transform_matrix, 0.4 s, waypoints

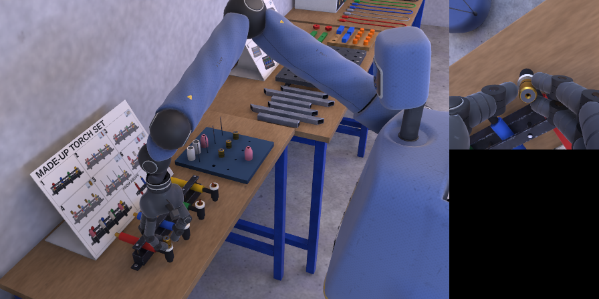R 549 300 86, 1 0 -100, 51 86 0, 15, tips 0 -19 176, 15 18 178, -15 19 177. Base. Camera -79 963 998, 45 -68 -58, -86 -52 -5
matrix: -0.860 0.511 0.006 0.549 0.511 0.860 -0.003 0.300 -0.006 0.001 -1.000 0.086; gripper: 0.015; thumb: 0.000 -0.019 0.176; index: 0.015 0.018 0.178; middle: -0.015 0.019 0.177
base: 0.000 0.000 0.000

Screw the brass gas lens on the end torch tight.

matrix: -0.978 -0.207 0.006 0.552 -0.207 0.978 0.000 0.300 -0.006 -0.001 -1.000 0.086; gripper: 0.028; thumb: 0.000 -0.025 0.176; index: 0.015 0.025 0.177; middle: -0.015 0.024 0.178
